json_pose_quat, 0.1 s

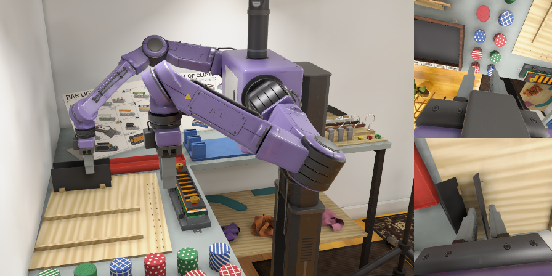R 603 -157 908, 0 0 -100, -6 100 0, 25. L 350 421 1132, 0 0 -100, 10 -99 0, 32. Base. Camera 378 1251 1540, -13 -93 -36, -99 14 -1
{"right": {"position": [0.603, -0.157, 0.908], "rotation": [0.000, -0.032, 0.999, -0.001], "gripper": 0.025}, "left": {"position": [0.350, 0.421, 1.132], "rotation": [0.002, 0.999, 0.052, 0.000], "gripper": 0.032}, "base": [0.000, 0.000, 0.000]}

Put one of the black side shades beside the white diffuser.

{}
